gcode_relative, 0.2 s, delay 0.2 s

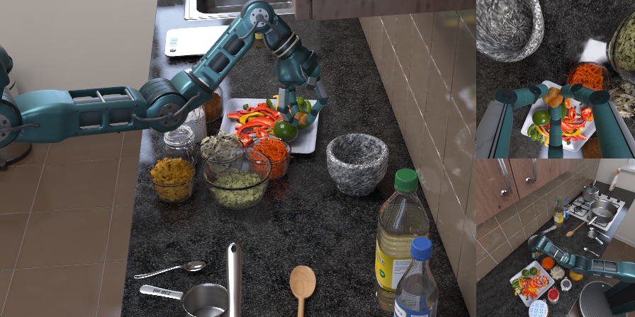R 626 -291 1040, -1 -7 -100, -49 87 -6, 25, tips 0 -22 152, 15 9 152, -20 11 153. Camera -477 -1213 1951, 57 58 -58, 68 -73 -6

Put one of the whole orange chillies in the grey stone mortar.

G91 G1 X6.6 Y-44.5 Z-2.2 A-0.4 B-3.5 C2.1 S9.8
M100 (thumb) 0.0 1.3 -0.4
M100 (index) -1.5 -0.5 -0.9
M100 (middle) 1.0 -0.5 -0.1
